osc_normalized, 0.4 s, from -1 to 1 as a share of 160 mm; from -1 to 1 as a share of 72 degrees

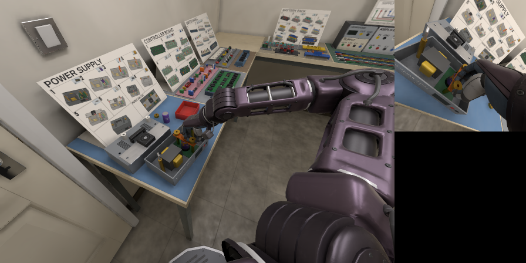R 428 -209 86, -1 0 -100, 89 45 -1, 16, tips 12 25 104, 21 54 105, 6 54 105, -8 34 50, -18 33 45. Base. Head -31 46. Camera 120 -44 483, 60 -36 -72, -51 -86 0

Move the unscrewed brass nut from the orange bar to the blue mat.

[0.004, 0.001, 0.003, 0.003, -0.003, 0.551, 0.96, 0.000, 0.000, 0.000, 0.000, 0.000, 0.000, -0.002, -0.007, 0.004, 0.001, 0.005, -0.007, -0.003, 0.007, -0.012, 0.000, 0.000, 0.000, 0.000, 0.000]
